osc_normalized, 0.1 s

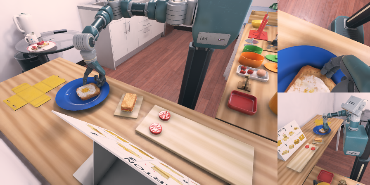R 355 -529 50, 44 -29 -85, -69 49 -53, 61, tips 15 10 125, 24 86 125, 6 86 124, -10 41 66, -22 40 59. Base. Camera 859 -97 498, -73 -25 -64, -31 95 -2

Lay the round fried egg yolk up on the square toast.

[-0.007, 0.016, 0.051, 0.023, 0.013, 0.000, -0.29, 0.000, 0.000, 0.000, 0.000, 0.000, 0.000, 0.000, -0.010, 0.006, 0.000, 0.000, 0.000, 0.000, 0.000, 0.000, 0.000, 0.000, 0.000]
